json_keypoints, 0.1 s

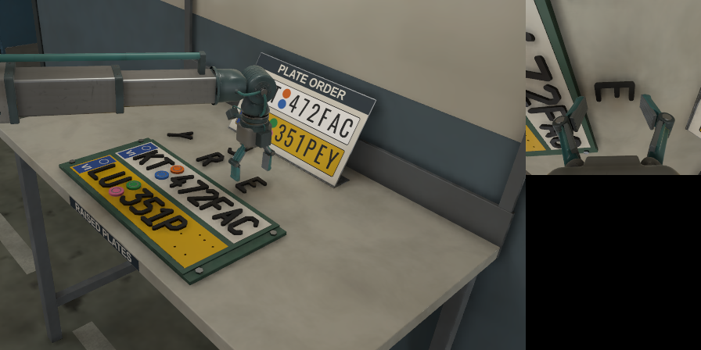R 793 -330 34, 0 0 -100, 100 -7 0, 83. Camera -6 -1157 710, 61 60 -51, 73 -68 7
{"arm": {"points": [792.9, -329.8, 153.7, 740.9, -326.7, 33.8, 844.1, -333.8, 33.5]}}

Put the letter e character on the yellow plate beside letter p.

{"arm": {"points": [795.4, -329.1, 152.1, 743.5, -326.9, 32.2, 846.8, -332.3, 32.0]}}
